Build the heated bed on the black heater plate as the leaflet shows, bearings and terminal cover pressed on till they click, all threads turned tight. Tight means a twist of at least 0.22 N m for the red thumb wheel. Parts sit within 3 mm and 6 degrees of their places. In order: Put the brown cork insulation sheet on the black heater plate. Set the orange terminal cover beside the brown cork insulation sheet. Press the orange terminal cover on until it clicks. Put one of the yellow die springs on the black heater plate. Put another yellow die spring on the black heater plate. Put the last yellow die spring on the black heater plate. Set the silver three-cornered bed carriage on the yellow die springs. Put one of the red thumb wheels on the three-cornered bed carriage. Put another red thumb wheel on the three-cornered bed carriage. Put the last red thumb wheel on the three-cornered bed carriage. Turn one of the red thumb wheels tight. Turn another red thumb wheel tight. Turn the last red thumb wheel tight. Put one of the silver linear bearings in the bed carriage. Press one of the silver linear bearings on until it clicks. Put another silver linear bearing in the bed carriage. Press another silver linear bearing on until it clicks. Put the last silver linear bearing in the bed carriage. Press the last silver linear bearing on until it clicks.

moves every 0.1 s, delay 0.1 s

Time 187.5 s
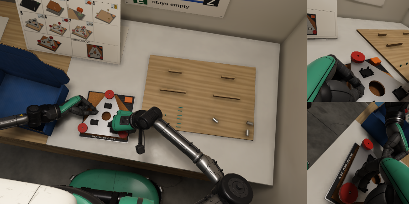C572 R470771308500600500401500513041t514519624i524575626m507574624r490541559l478541553e553709251 L440776328574562473465501406000t516450622i517444627m506455563r490457556l478458551e332705282

Rr500500504l500500502
Rt501500500i499500500r500501503l500500502
R500501502r500500502
R500501503r500500502
Rl501500501
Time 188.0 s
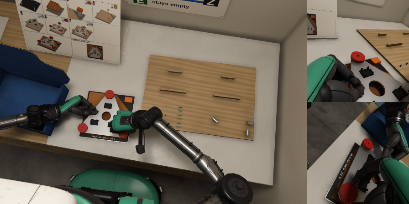C572 R470772308500600500401500513041t515519624i523575626m507575625r490541564l478540558e553709251 L440776328574562473465501406000t516450622i517444627m506455563r490457556l478458551e332705282

Rr500499501l501500501
R500500501r500499501
R500499502l500499501
R496489512500498500500
R490479524500495500500t500498500i500501500m500501500
R487482530500491500500
R486492532500488500500
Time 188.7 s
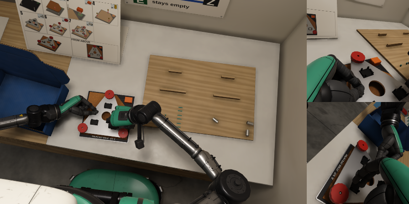C572 R468767313500600500400500510042t515519624i523575626m507575625r490540566l478539559e551710255 L440776328574562473465501406000t516450622i517444627m506455563r490457556l478458551e332705282

R485498536499486500500
R483500540499486500500
R483501540500486500500
R484502538500486500500
R484505538500488500500
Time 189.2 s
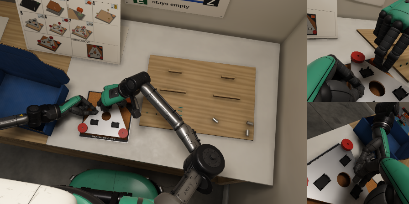C572 R460765332500600499401500485044t515517624i523576626m507576625r490540566l478539559e534712274 L440776328574562473465501406000t516450622i517444627m506455563r490457556l478458551e332705282

R484509538501490500500
R490508526501494499500
hold
R501502502
hold
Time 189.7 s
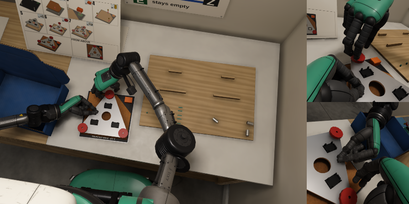C572 R454768346501600499405500470044t515517624i523576626m507576625r490540566l478539559e515710286 L440776328574562473465501406000t516450622i517444627m506455563r490457556l478458551e332705282

R501501501500499500500t500501500
R500502502500495500500
R499503502500491500500
R499507501500489500500
R500510501500488500500
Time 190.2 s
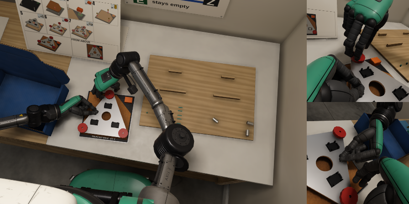C572 R454769346501600499407501464043t515518624i523576626m507576625r490540566l478539559e513710287 L440776328574562473465501406000t516450622i517444627m506455563r490457556l478458551e332705282

R501511501500488500500
R500510501500489500500t500502500i500497500m500497500 Li509547469
R500507501500493500500t500504500i500494500m500495500
Rt500504500m500495500
Rt500504500i500494500m500495500
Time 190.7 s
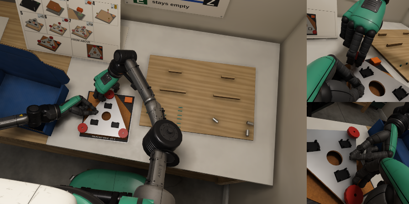C572 R454773346500600500416500446039t515520624i523573626m507574625r490540566l478539559e505709289 L440776328574562473465501406000t516450622i517444627m506455563r490457556l478458551e332705282

Rt500504500i500494500m500495500
Rt500499500i500498500m500499500
Rt500505499i500497499m500497499
Rt501511498i499495498m499495498r500500497l501501498
R500500502500503500500t501515497i499493498m499493497
R500501502500521500500i499493498r500500497l501501497e525506491
R500501502500542500500t501514497i499491498m500492498r500500497
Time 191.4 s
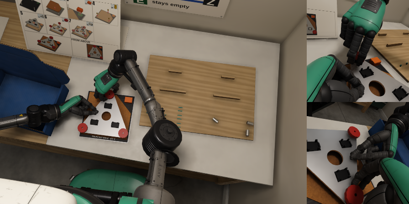C572 R454773346501600500415500448032t515523624i524569625m506570625r490540564l479540558e506709289 L440776328574562473465501406000t516450622i517444627m506455563r490457556l478458551e332705282

R501500502500553500500m500493498l500500498
R501500502500555501500r500500497l500500498
R500500502500552501500l500500498
R500501502501548501500r500501497l500501498
R501501502501547500500e514510482
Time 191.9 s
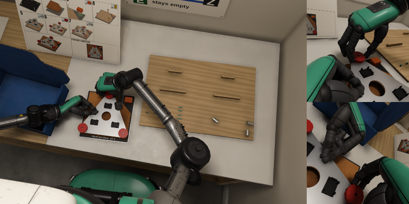C572 R454773346501600499405501531031t515523624i524569625m506570625r490540560l479540554e528715276 L440776328574562473465501406000t516450622i517444627m506455563r490457556l478458551e332705282

R501501502500547500500r500501498l500501498
R501501502500548500500
R501500502500551500500r500501498l500501498
R501500502501554500500
R501500502501556499500
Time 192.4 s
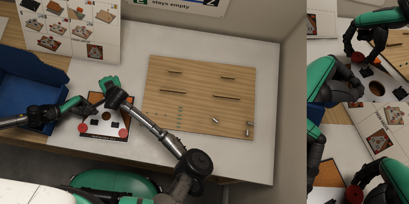C572 R454773346500600499464501593031t515523624i524569625m506569625r490541557l478541552e528723269 L440776328574562473465501406000t516450622i517444627m506455563r490457556l478458551e332705282

R501500502500557499500t500514497r500502499
R502500502500558499500e450512511
R502500502500555499500
R501500501500536499500
R501500500500514499500
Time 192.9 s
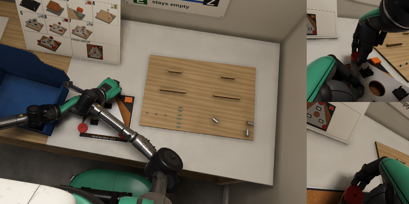C572 R454773347499600501567500574031t515522624i524568625m506569625r490543555l478542551e502731272 L440776328574562473465501406000t516450622i517444627m506455563r490457556l478458551e332705282

hold
hold
R501500501500500500500
hold
hold
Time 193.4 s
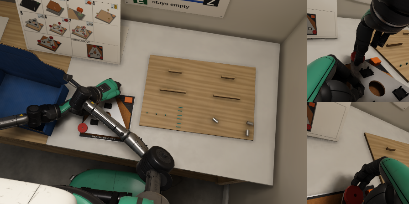C572 R454773347499600501572500570031t515522624i524567625m506568625r490544555l478542551e501731273 L440776328574562473465501406000t516450622i517444627m506455563r490457556l478458551e332705282

hold
Rt500513497i499494498m500495498
Rt500506499i500497499m500498499 Li509547469
Rt500499500i500501500m500501500
hold
Rt500499500i500502500m500502500
Rt500499500i500502500m500503500
R499501501t499497500i500504500m500504500
Rt499497500
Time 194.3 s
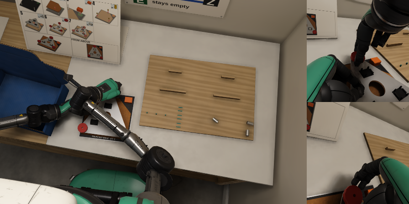C572 R455773347499600501572500570036t515519625i524570625m506571625r490544555l478542551e501731273 L440776328574562473465501406000t516450622i517444627m506455563r490457556l478458551e332705282

Ri500503500m500502500
Rt500501500i500503500m500502500r500499502l500499501
R500500501500499500500r500498506l501498505
R500498502499483500500r500498504l500498504
R500494502499461500500r500498506l501498506
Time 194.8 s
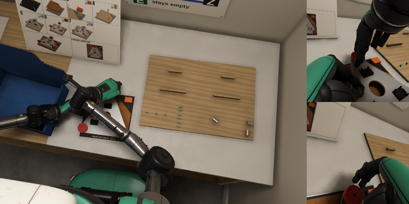C572 R454773347499600501569500572042t515518625i524575625m506575625r490542559l478540554e501731273 L440776328574562473465501406000t516450622i517444627m506455563r490457556l478458551e332705282

R501493502500448500500r500499505e551491492
R501495501500443500500r500499505l501500504e552485493
R500498500500442500500r500500502l500500502e546481494
R499500500500443501500r500500501
R500500501500445501500
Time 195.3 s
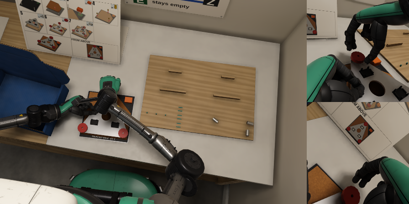C572 R454771346501600500480500598042t515518625i524575625m506575625r490540565l479539559e523726270 L440776328574562473465501406000t516450622i517444627m506455563r490457556l478458551e332705282

R501500502500448501500
R501499502499450501500e509477514
R500499502499452501500
R500499502499452502500
R500501502499449502500
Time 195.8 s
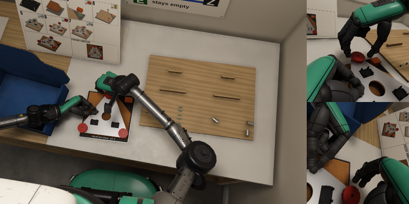C572 R454771346502600499409502542042t515518625i524575625m506575625r490540566l478539559e531715274 L440776328574562473465501406000t516450622i517444627m506455563r490457556l478458551e332705282

R500502502500447501500
R499505501500446501500
R499507501499447500500t500502500i500498500m500499500e445481531
R499505501499463500500t500506500i500495500m500495500e457482522
Re480490509
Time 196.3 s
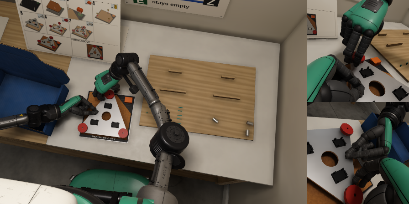C572 R454773346501600500412500452041t515519625i524574625m506575625r490540566l478539559e511710288 L440776328574562473465501406000t516450622i517444627m506455563r490457556l478458551e332705282

R501501500499497500500t500505500i500495500m500495500
Rt500500499i500495500m500495500 Li509547469
Rt500501500i500499500m499500500
Rt501507498i499498499m500498499
Rt502514498i499497499m500497499r500500497l501501498
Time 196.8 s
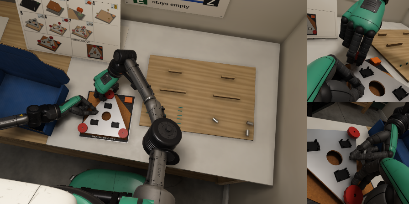C572 R454774346500600499416500446034t514521625i524569626m506570625r490540566l478539559e505707290 L440776328574562473465501406000t516450622i517444627m506455563r490457556l478458551e332705282

R500500502500502500500t502517496i499494498m500494498
R500500502500519500500l501501497
R500501501500540499500i499493499m500493498r500500497
R500501501500552500500l500500498
R500500501500555501500i499492499r500500497l500500498e548508472
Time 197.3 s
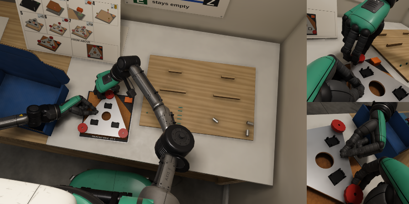C572 R454774346502600499402502482031t515524624i524570625m506569625r490540562l479540556e515711286 L440776328574562473465501406000t516450622i517444627m506455563r490457556l478458551e332705282

R500501501500552501500r500500497l500500498e537506475
R500501501500548500500
R500501501500546500500r500501497l500501498
R499501501500545500500
R499501501500546500500
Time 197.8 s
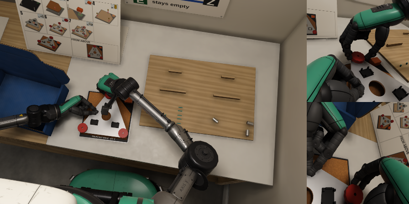C572 R454773346500600499425501566030t515524624i524569626m506569625r491541558l479541553e532714274 L440776328574562473465501406000t516450622i517444627m506455563r490457556l478458551e332705282

R500501502500549500500r499501499l500501498
R500501502500554500500
R500501502500557499500
R500501502500558499500t503515497r500502499
R500501502499558499500
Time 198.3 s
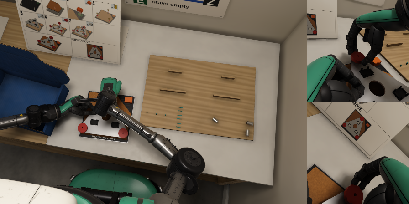C572 R454773346498600501510500599031t514523624i524569626m506569625r490542556l478542551e524724271 L440776328574562473465501406000t516450622i517444627m506455563r490457556l478458551e332705282

R500501502499557499500
R500500501499541498500
R500500501499518498500
hold
R500501501499501499500
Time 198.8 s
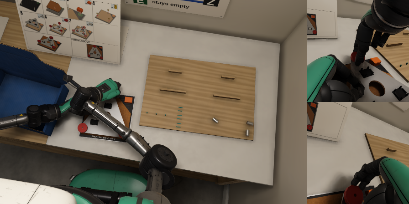C572 R454773347499600502571499571031t514523624i524568625m506568625r490543556l478542551e503730274 L440776328574562473465501406000t516450622i517444627m506455563r490457556l478458551e332705282

hold
Rt504515497i499495498m500495498
Rt502507499i499498499m500498499
Rt500499500i500500501m500501500
Ri500501500
Rt500498500i500501500m500501500
Rt500498500i500502500m500502500
Rt500496500i500504500m500504500
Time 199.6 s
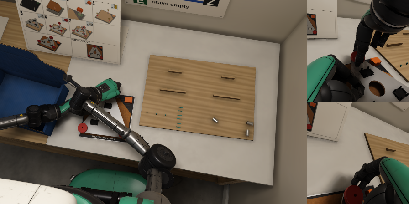C572 R454773347500600501571499570035t513521625i524570626m506570625r490543556l478542551e502730274 L440776328574562473465501406000t516450622i517444627m506455563r490457556l478458551e332705282

Rt501497500i500505500m500504500r500498504l500498504
R501500501t501499500m500503500l500499503 Li509547469
Rr500498507l501498506
R500500501500499500500t501501500r500499504l500500503
R500498502500483500500r500500504l500500503e519497500
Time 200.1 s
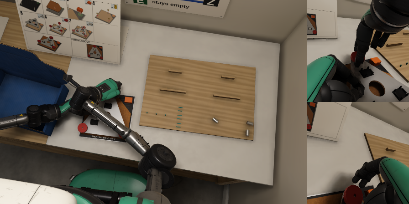C572 R454773347500600501571499570042t514518624i524575626m506575625r490541561l478540556e502730274 L440776328574562473465501406000t516450622i517444627m506455563r490457556l478458551e332705282

R500494502499461500500r500500502l500500502
R501493502499447500500r500500502
R501495501500443500500r500500502e551484491
R500498500500443501500l500500501e546479493
R499499501499443501500r500499501
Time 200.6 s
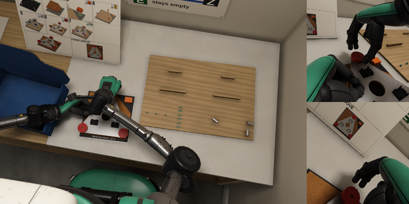C572 R454771347501600500500500600042t515519624i524575626m506575625r490541565l478540558e521725272 L440776328574562473465501406000t516450622i517444627m506455563r490457556l478458551e332705282

R499500501499445501500
R500500501500448501500l501499501
R501500501500451502500e509476512
R501500502500453502500
R501499503500454501500
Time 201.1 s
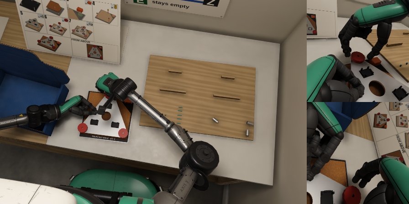C572 R454771346501600499418501557042t515519624i524575626m506575625r490540566l479539560e532714274 L440776328574562473465501406000t516450622i517444627m506455563r490457556l478458551e332705282

R499501502499452501500
R499501502499450501500
R499504501499448501500
R499507501499447500500t500501500i499499500e445486529
R499507500499459500500t500505500i499494500m500495500e453484522
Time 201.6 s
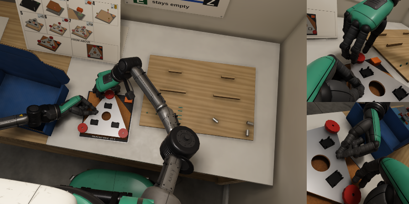C572 R454772346501600500404500471041t515519624i524575626m506575625r490540566l479539560e518710285 L440776328574562473465501406000t516450622i517444627m506455563r490457556l478458551e332705282

R500502501500481500500e476491512
Rt500505500i500494500m500495500
Rt500499500i500494500m500495500
R500501501t500502500i500498500m500499500
Rt501508498i500496499m500497499r500501499l500500499
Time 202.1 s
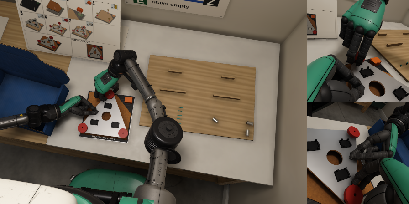C572 R454773346500600500416500446034t515521625i524569626m506569626r490540566l479539560e506706290 L440776328574562473465501406000t516450622i517444627m506455563r490457556l478458551e332705282

Rt501515497i499495498m500496498r500500497l500500497
Rt501517496i499493498m500494498l501500497
R500501501500514500500i499492498m500493498r500500497
R500501501500536500500r500500497l501501497
R500500501500550500500r500500497
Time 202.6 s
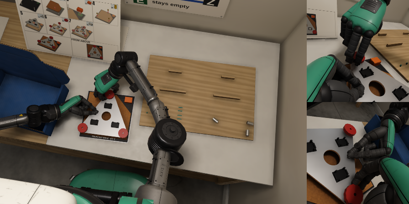C572 R454774346501600500408501460031t515523624i524569625m506569625r490540563l479539557e509707289 L440776328574562473465501406000t516450622i517444627m506455563r490457556l478458551e332705282

R501500501500553501500r500500497l500500498
R500501502500551501500r500500497l500500498
R500501502500547500500
R500501501500545500500
R500501501500544501500t502515497i499492498r499501498l500501498
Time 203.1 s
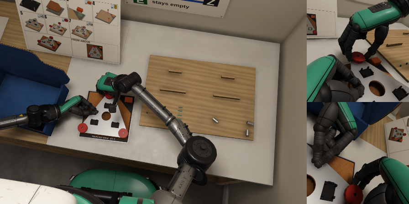C572 R454774346501600499412502548031t515523624i524569625m507569625r491540558l479540553e531711277 L440776328574562473465501406000t516450622i517444627m506455563r490457556l478458551e332705282

R500501501500543501500
R500501502500545500500 Li509547469
R500501502500551499500r500502499l500501499
R500501502500556499500
R500501502500557499500
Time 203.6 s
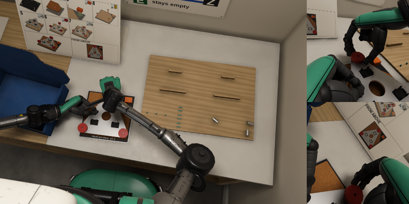C572 R454773346499600500479500598031t515523624i524569625m507569625r490541556l478541551e530717273 L440776328574562473465501406000t516450622i517444627m506455563r490457556l478458551e332705282

R500501502500557499500
R501500502500558499500t503516496r500501500
R501500501500551499500e451508511
R500501501499530499500
hold
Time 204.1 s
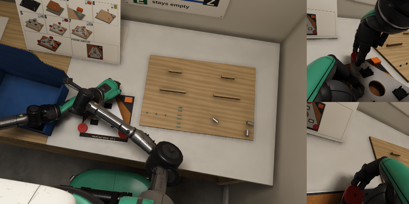C572 R454773347499600502568500573031t514522624i524568625m506569625r490543556l478541551e508727276 L440776328574562473465501406000t516450622i517444627m506455563r490457556l478458551e332705282

R501500501499502499500
hold
hold
Rt502511498i499496499m500496498
Rt501502500i500499500m500499500
Rt500499500i500501500m500501500
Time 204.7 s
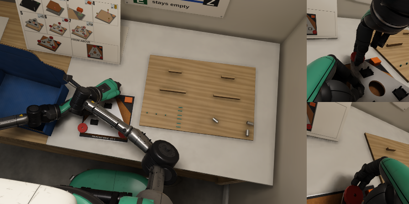C572 R454773347500600501571500570033t515521625i524569625m507569625r490543556l478541551e505727277 L440776328574562473465501406000t516450622i517444627m506455563r490457556l478458551e332705282

Rt500499500i500501500m500502500
Rt500499500i500502500m500502500
Rt500498500i500503500m500503500
Rt500497500i500504500m500504500
Rm500503500
Rt501499500i500503500m500502500r500498502l500499502
Rt501501500r500499504l500498505
R500500501500493500500r500497505l500499504
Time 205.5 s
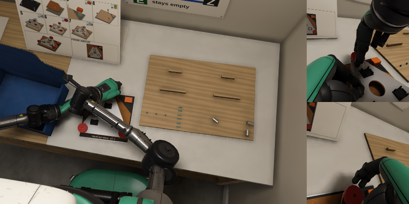C572 R454773347500600501571500570042t515517625i524574625m507574625r490542557l478541551e505727277 L440776328574562473465501406000t516450622i517444627m506455563r490457556l478458551e332705282

R500496502500472500500r500499506l501498503
R500493502499453500500l501499504
R501494501500445500500r500501503e551484492
R500496500500443500500r500500502l500501503e548480492
R500498501499443501500r500500502l500500501e540478494
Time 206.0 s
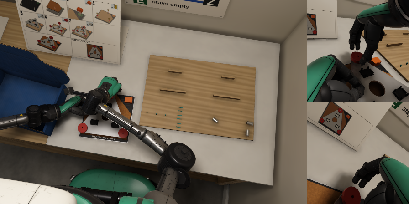C572 R454771347500600500521500598042t515518625i524575625m507575625r490540564l479539558e520723274 L440776328574562473465501406000t516450622i517444627m506455563r490457556l478458551e332705282

R499500501499444501500l500500501
R500500501500448501500e522474504
R500500501500452501500
R501499503500455501500
R501500503499456502500 Li509547469
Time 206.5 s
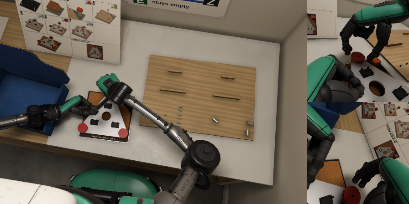C572 R454771346502600499431502572042t515518625i524575625m507575625r490540566l479539559e534711275 L440776328574562473465501406000t516450622i517444627m506455563r490457556l478458551e332705282

R500500502499456501500
R499501501499453501500
R499502501499449501500
R499505501499446501500
R499508501499447501500t500503500i500498500m500498500
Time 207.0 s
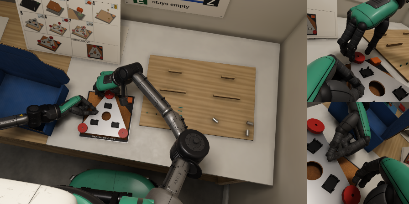C572 R454772346501600500400501495042t515518625i524575625m507575625r490540566l479539559e523709283 L440776328574562473465501406000t516450622i517444627m506455563r490457556l478458551e332705282

R499506501499464500500t500506500i500495500m500495500
Ri500495500m500495500
Rt500505500i500495500m500495500
R501500500500500500500t499500500m500495500
Rt500503499i499498499m500499499
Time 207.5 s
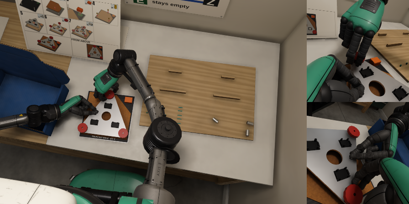C572 R454774346501600499416500446033t515522625i524571626m507570625r490540566l479539559e506707290 L440776328574562473465501406000t516450622i517444627m506455563r490457556l478458551e332705282

Rt501509498i499497499m500497499r500500499l500500499
Rt502515497i499495499m500495498r500500497l501500497
R500500501500503500500t502516497i499493499m499493498
R500501501500521500500r500500497l501501497e527503491
R500501501500542500500i499492498r500500497l501501497
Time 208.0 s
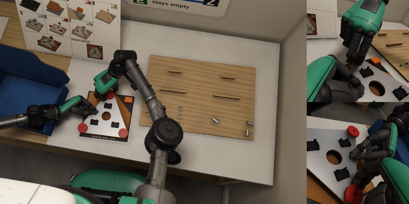C572 R454774346501600500413501450031t515523625i524570625m506569625r490540563l479539557e507707290 L440776328574562473465501406000t516450622i517444627m506455563r490457556l478458551e332705282

R501501501500552500500t501515496
R501501501500553500500r500500497l500500498
R500501502500549501500
R500501501500545501500r500500497l500500498
R500501501500543500500
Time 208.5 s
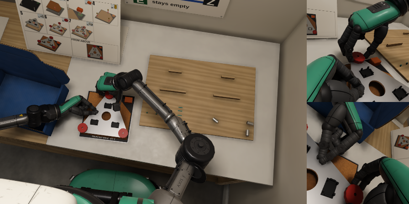C572 R454774346501600499407501537031t515524624i524569625m506569625r491540559l479540554e529710279 L440776328574562473465501406000t516450622i517444627m506455563r490457556l478458551e332705282

R500501501500543500500
R500501501500543500500r499501499l500501499
R500501501501546500500
R500501502501552500500
R500501502500556499500r500501499l500501499
